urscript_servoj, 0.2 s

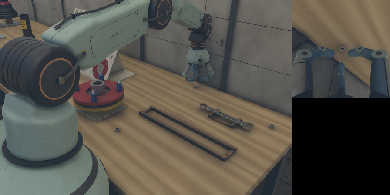R joints -10 68 38 -1 62 -97, 691 123 38, 8 1 -100, -30 95 -1, 36, tips 0 -26 132, 22 13 132, -22 13 133. Torso joints 285. Base. Camera -217 -504 544, 61 63 -48, 72 -70 0
servoj([-0.1703, 1.1884, 0.6635, -0.0241, 1.0844, -1.7014])
rq_move(191)
set_thumb([0.000, -0.026, 0.132])
set_index([0.022, 0.013, 0.132])
set_middle([-0.022, 0.013, 0.133])
set_torso([0.285])
set_base([0.000, 0.000, 0.0000])

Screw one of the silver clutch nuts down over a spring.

servoj([-0.1699, 1.2165, 0.6491, -0.0243, 1.0706, -1.7014])
rq_move(204)
set_thumb([0.000, -0.022, 0.131])
set_index([0.018, 0.010, 0.130])
set_middle([-0.018, 0.010, 0.131])
